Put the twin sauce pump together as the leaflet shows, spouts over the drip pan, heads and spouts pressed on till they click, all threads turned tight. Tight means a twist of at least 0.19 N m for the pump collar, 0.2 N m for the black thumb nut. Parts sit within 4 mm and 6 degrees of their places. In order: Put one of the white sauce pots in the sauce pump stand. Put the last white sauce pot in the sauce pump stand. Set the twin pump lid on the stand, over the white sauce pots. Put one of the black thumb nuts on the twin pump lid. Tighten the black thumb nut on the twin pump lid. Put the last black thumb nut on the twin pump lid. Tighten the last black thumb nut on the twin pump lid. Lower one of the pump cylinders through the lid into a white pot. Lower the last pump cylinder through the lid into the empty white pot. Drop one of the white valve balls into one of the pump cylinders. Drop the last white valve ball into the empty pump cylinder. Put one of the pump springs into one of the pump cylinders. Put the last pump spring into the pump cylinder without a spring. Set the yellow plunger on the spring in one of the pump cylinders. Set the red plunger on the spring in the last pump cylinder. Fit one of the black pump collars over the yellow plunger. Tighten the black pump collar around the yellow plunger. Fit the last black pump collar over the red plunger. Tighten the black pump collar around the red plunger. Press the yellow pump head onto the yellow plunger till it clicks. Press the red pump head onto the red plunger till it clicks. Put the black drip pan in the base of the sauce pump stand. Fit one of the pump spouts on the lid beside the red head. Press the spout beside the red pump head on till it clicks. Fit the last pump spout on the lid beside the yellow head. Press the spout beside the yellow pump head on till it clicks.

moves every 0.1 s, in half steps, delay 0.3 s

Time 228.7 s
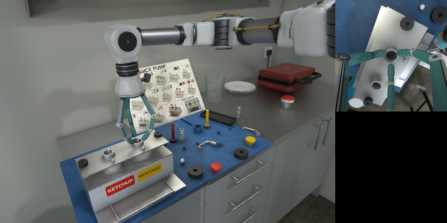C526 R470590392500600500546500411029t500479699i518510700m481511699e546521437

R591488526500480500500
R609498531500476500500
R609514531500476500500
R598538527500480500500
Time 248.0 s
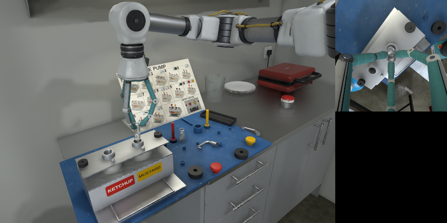C526 R471578392490600502567508426015t500486699i513507699m489507699e549520439

R504504496
R505504497
R507502496i488492495m512492495
R511500495
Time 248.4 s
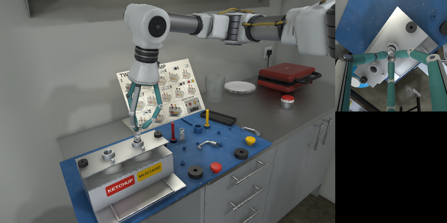C526 R472579391479598506565518427015t500486699i513507699m489507699e556519442

R511498495
R509500496
R504502496
R503504496
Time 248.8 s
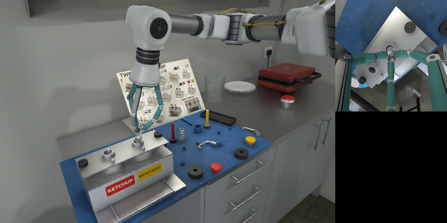C526 R473580391479598505565518427015t500486699i513507699m489506699e557519442

R499506498498500496500
R494506501498500492500
R492506502496500488500
R489506501495500485500
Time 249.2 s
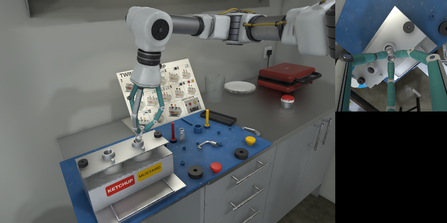C526 R474581390479598505566518427015t500486699i513507699m489506699e557519442

R489506501494500483500
R487504502494500483500
R487506502495500485500
R490506503495500485500
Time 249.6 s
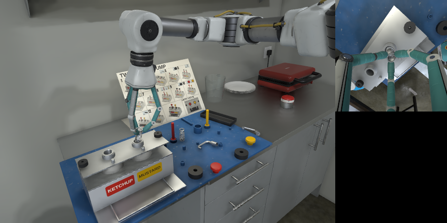C526 R472582391487599503567511426015t500486699i513507699m489506699e554520441

R492506502496500487500
R494508501496500488500
R496510497498500492500
R501510497
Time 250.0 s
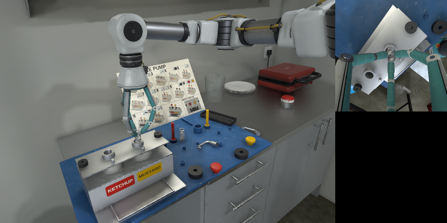C526 R471584392497600499567501426015t500486699i513507699m489506699e549522438

R502510499
R502510499
R502510499
R503510496
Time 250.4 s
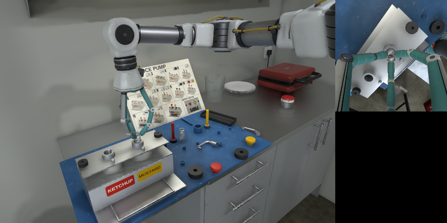C526 R470586392502600497567497426015t500486699i513507699m489506699e546523437

R503510496
R503510496
hold
hold
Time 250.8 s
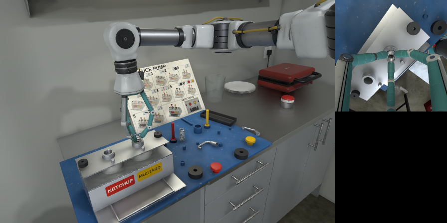C526 R470589392502600497567497426015t500486699i513507699m489506699e546524437

hold
Rt500507498i490494496m511493496
Rt500503499i496497498m505497498
Rt500499500i501500500m499500500
Rt500499500i501501500m499501500
Rt500499500i501501500m498501500
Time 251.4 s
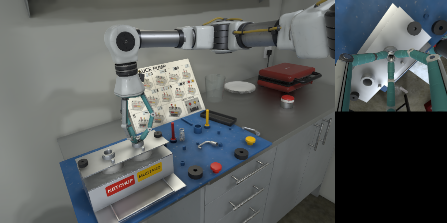C526 R470590392502600497567497426015t500486699i513507699m489506699e546524437

Rt500498500i502501500m498501500
Rt500496500i504502500m496502500
Rt500493500i505503500m493504500
Ri504503500
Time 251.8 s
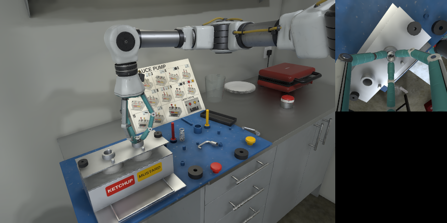C526 R470590392502600497567497426019t500484699i515508699m487507699e546524437

hold
hold
hold
R504494498
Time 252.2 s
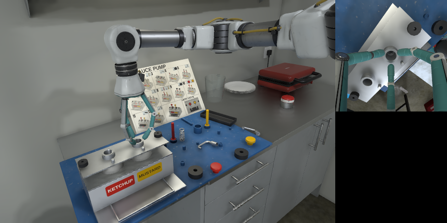C526 R470590392502600497567497426033t500477699i520511699m480511699e546524437

R507486505t500499501i500501501
R514474515
R533474539
R552480564501500502500
R566492583
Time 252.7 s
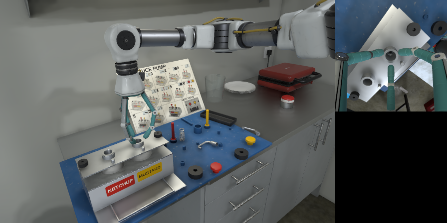C526 R470589392502600497567497426035t500476700i521512699m479512699e546524437

R571502592503500501500
R571512594
R571522592
R572530591
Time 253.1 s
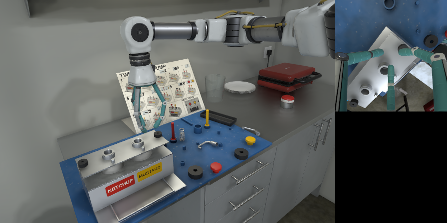C526 R479586405501600498567498426036t500475700i521512700m479512699e558520442

R571534590501500502500
R570540590
R568544587503500501500
R559550578e558474500
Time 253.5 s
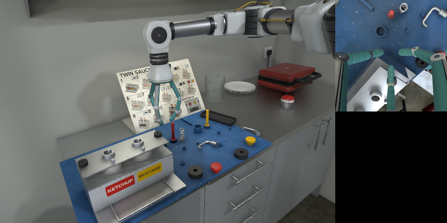C526 R492591422501600499567498426036t500475700i521512700m479512699e575514446

R550556564e542486499
R535556543
R521546523
R508530507
